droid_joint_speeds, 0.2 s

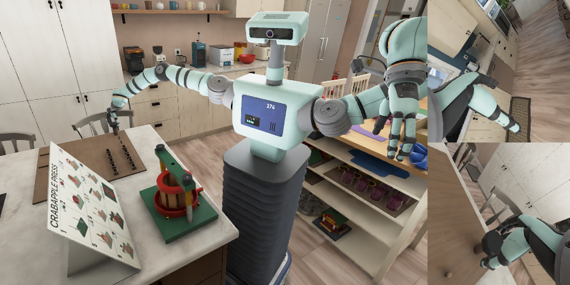R joints 68 98 -124 53 -82 36 -127, 261 -840 79, 1 0 -100, 6 -100 0, 64, tips 13 1 104, 18 77 105, 4 78 105. L joints 53 134 -18 122 140 -93 79, 311 389 423, 0 0 -100, -91 -42 0, 81, tips 13 10 103, 18 -89 104, 3 -90 105. Torso joints 331. Base. Camera 836 380 644, -67 -55 -49, -64 77 1

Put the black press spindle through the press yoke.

[-0.02, -0.02, 0.01, -0.03, 0.03, 0.00, -0.01, 0.20, 0.000, 0.000, 0.000, 0.000, 0.000, 0.000, 0.000, 0.000, 0.000, -0.01, 0.00, 0.01, 0.00, 0.00, 0.00, 0.00, 0.00, 0.000, 0.000, 0.000, 0.000, 0.000, 0.000, 0.000, 0.000, 0.000, 0.000, 0.000, 0.000, 0.00]
